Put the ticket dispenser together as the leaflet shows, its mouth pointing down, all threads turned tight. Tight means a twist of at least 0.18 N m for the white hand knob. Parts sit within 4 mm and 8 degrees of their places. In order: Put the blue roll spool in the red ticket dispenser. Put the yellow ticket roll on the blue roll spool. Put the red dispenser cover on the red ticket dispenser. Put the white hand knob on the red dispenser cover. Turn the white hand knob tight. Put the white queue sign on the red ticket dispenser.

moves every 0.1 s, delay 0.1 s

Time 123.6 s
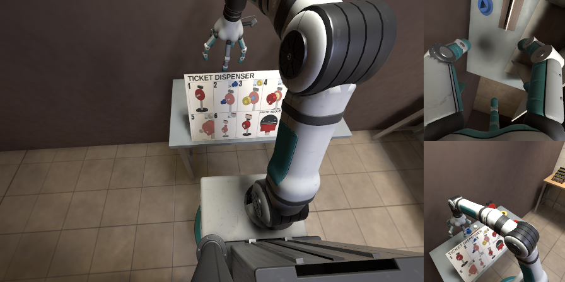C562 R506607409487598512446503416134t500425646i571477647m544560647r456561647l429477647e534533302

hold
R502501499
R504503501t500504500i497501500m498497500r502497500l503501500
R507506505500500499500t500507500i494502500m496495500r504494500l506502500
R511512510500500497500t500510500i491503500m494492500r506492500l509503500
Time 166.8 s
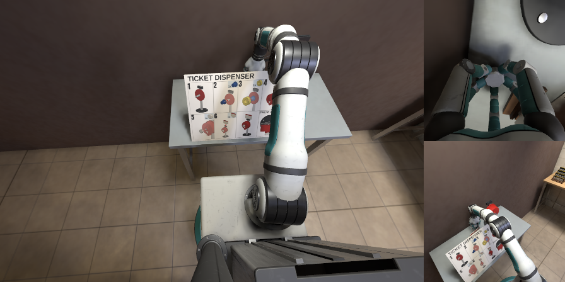C562 R551667439497600504447502416029t500478645i523493645m514518645r486518645l478494645e546568341

R501470497504495496500
R502457494507490493500
R504449491510486489500i468508478l532507478
R506443488513483486500
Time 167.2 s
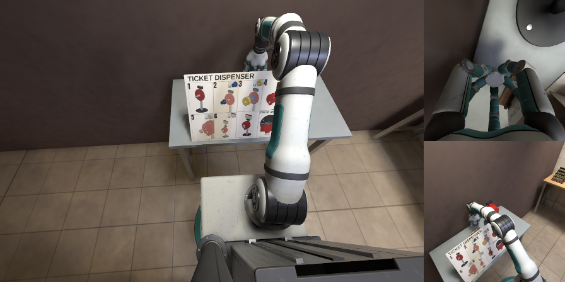C562 R552652438504599512457513411029t500478645i523493645m514518645r486518645l478493645e545559335

R507442484515482485500
R510443481517483485500
R513444478518486487500
R518447475520491489500
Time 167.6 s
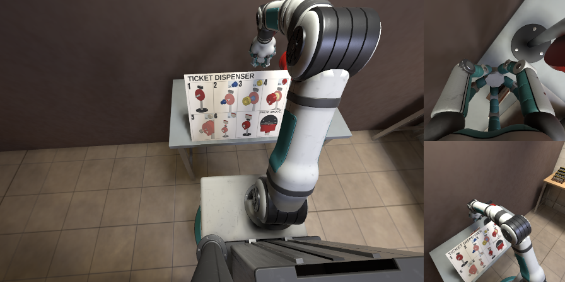C562 R556627432519590539486542410029t500478645i523493645m514518645r486518645l478493645e542540314

R524449473523495492500
R530453472524497495500
R536458471525499497500
R540466472525500499500
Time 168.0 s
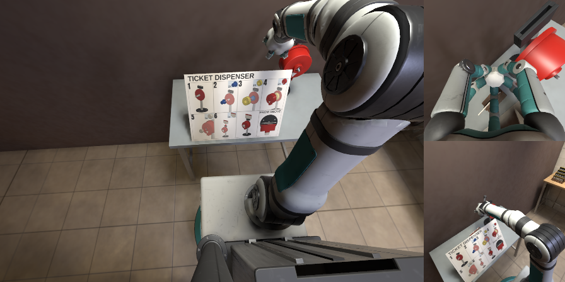C562 R567605421524569569498571429029t500478645i523493645m514518645r486518645l478493645e542528286

R543473473525499501500
R543483474523498502500
R542492474520497502500
R536503474518496502500
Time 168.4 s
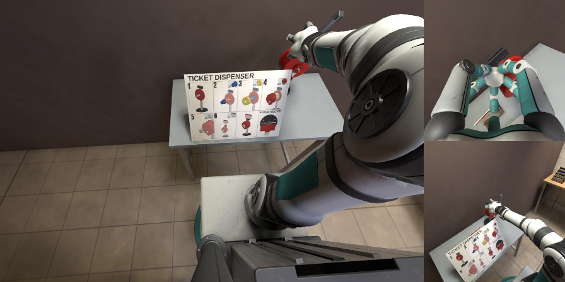C562 R585595411521541589498591459029t500478645i523493645m514518645r486518645l478493645e541526269

R530514474516495502500
R522525476514493502500i468508478m480476480r520476480l532506479
R514533478512491502500
R506537482512489501500
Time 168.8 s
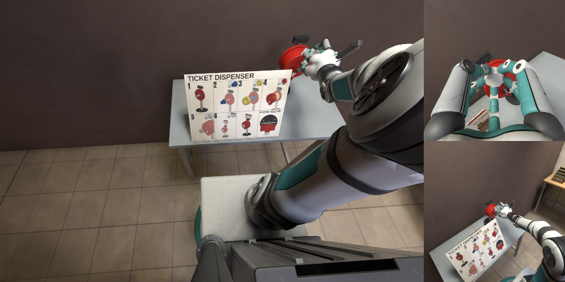C562 R596603400511521597497598480029t500478645i523493645m514518645r486518645l478493645e544526272

R498539488513488498500
R493536494512489497500
R492529500511491496500
R492519503508494496500
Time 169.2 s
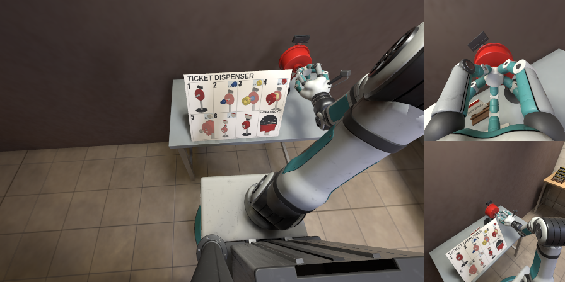C562 R594618395495503600502600497029t500478645i523493645m514518645r486518645l478493645e559530288

R495510505505497497500
R497503505
R498501503i467507478r520476479
R499499502
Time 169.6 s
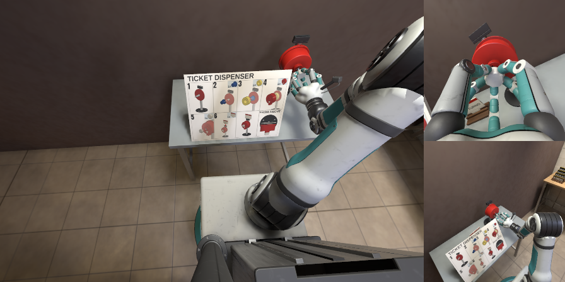C562 R592623398491497600505600503029t500478645i523493645m514518645r486518645l478493645e566535297

R500499501501500500500
hold
hold
hold
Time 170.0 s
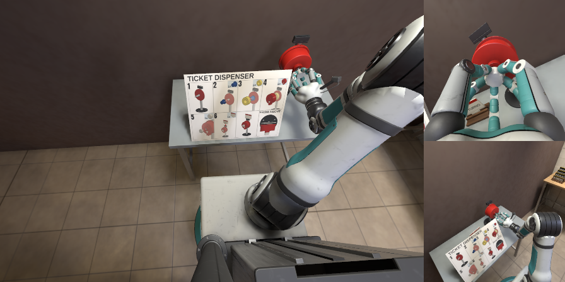C562 R592623398491496600505600504029t500478645i523493645m514518645r486518645l478493645e567536298

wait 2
R499499501500499500500
R499499504
R499500506
R499499507l532505478
R500499506
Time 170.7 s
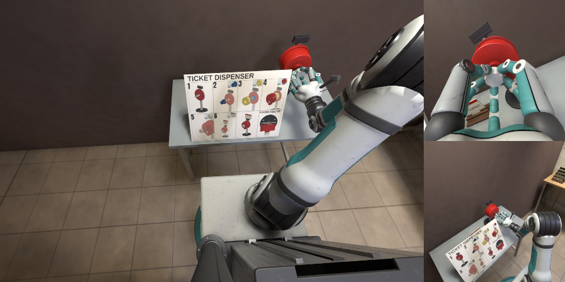C562 R592623400490496599505600504029t500478645i523493645m514518645r486518645l478493645e567536299

R500499504
R500499501499500501500
R500499501499500503500
R500499501500500511500
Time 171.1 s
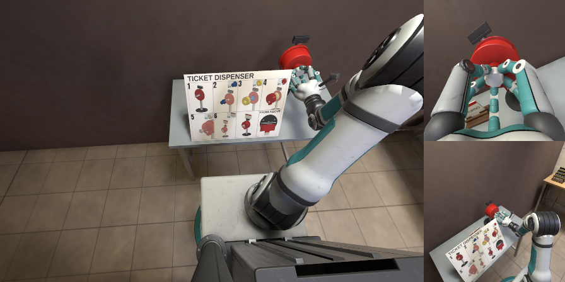C562 R592623402490497599505600503029t500478645i523493645m514518645r487518645l478493645e567536300

R499499500499500521500
R499499500498500534500
R499499501497500546500
R499499501497500551500t500523486i467507477m481477480r520477480l532505479
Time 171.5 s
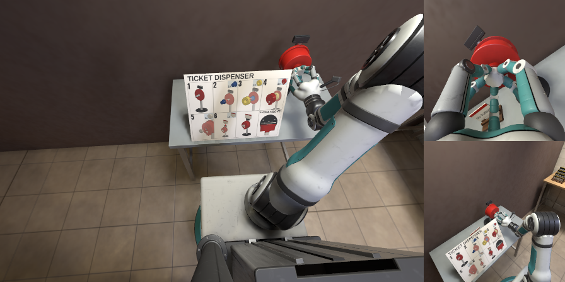C562 R592623402491496600474597501029t500478645i523492645m514518645r487518645l478493645e566537300

R499499500497500552500
R499499500497500552500
R499499501497500552500
R499499500497500552500
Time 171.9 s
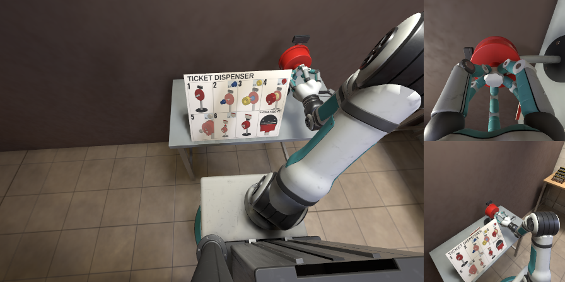C562 R592623402494496600414551497029t500478645i523492645m514518645r487518645l478493645e566536300

R499498500496500553500
R499498500496500552500
R500499500497500552500
R500499500497500552500
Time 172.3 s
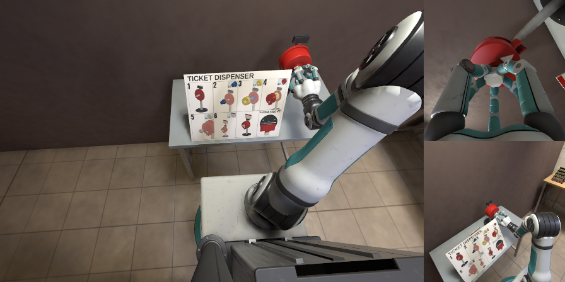C562 R592623402497498600403475497029t500478645i523492645m514518644r487518645l478493645e564535299

R500498500497500551500
R500498500497500551500
R500499500497500549500
R500499500498500539500m480478481l532504479
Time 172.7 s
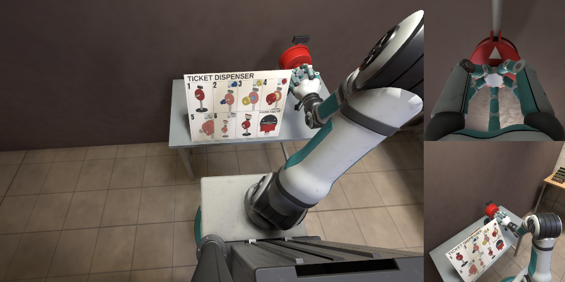C562 R592622402497501600448414500029t500478645i523492645m514518644r487518645l478493645e563534297

R500499500498500528500
R500499500499500516500
hold
hold
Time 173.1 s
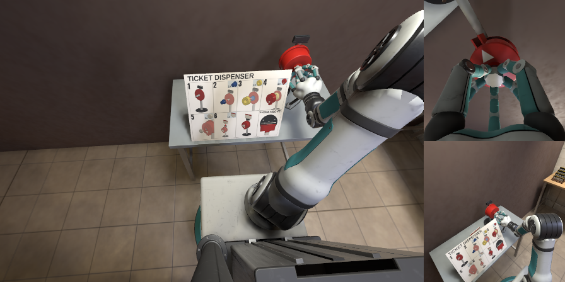C562 R592623402496503600490401503029t500478645i523492645m514518644r487518645l478492645e563534297

Rt500519489i472506482m484482486r517481485l526505484
R499499500500500499500t500508497i488503495m493492496r507492496l511501496
Rt500499500i500500501m500500501r500500501l500500501
R500499501500500499500i501500500m500501500r500501500l500500499
R500499501500500498500t500500499m500500499l500500499
